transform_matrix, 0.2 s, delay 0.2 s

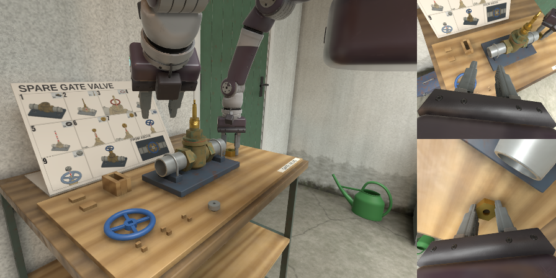R 501 -200 30, 0 0 -100, 77 64 0, 35. L 389 209 235, 60 -36 -71, -52 -85 -1, 38. Base. Camera 46 492 297, 60 -75 -26, -78 -63 2
right matrix: -0.642 0.767 0.004 0.501 0.767 0.642 -0.004 -0.200 -0.006 0.000 -1.000 0.030; gripper: 0.035
left matrix: 0.605 -0.520 0.604 0.389 -0.372 -0.854 -0.362 0.209 0.704 -0.006 -0.710 0.235; gripper: 0.038
base: 0.000 0.000 0.000

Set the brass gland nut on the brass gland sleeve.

right matrix: -0.791 0.612 -0.001 0.501 0.612 0.791 -0.003 -0.188 -0.001 -0.003 -1.000 0.085; gripper: 0.022
left matrix: 0.604 -0.520 0.604 0.389 -0.372 -0.854 -0.363 0.209 0.704 -0.006 -0.710 0.235
